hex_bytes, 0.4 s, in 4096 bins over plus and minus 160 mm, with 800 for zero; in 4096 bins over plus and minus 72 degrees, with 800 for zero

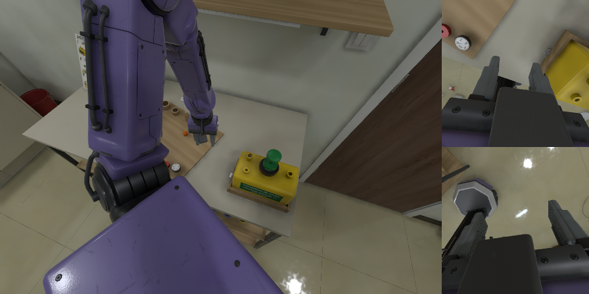R 652 281 -250, 0 100 0, 67 0 -74, 94. L -59 553 399, 0 100 -1, 99 0 -11, 47. Base. Head 48 56. Camera 746, 0 83 56, 100 0 0

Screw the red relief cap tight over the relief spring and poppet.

8008008008008008000007CE439A3780A7F6647811800800800800800
